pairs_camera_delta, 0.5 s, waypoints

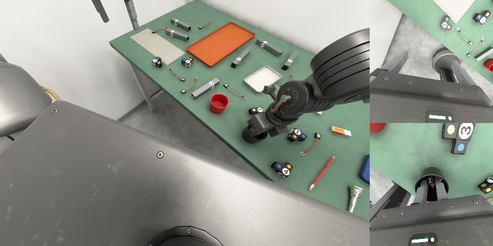R 252 34 447, 0 43 90, 96 -24 12, 22. L -218 -343 413, 0 43 90, 93 33 -16, 110. Base. Camera 450, 0 -43 -90

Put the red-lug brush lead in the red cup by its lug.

R: position x=+0 y=-52 z=-110 rotation rx=+0.0 ry=+0.0 rz=-0.1
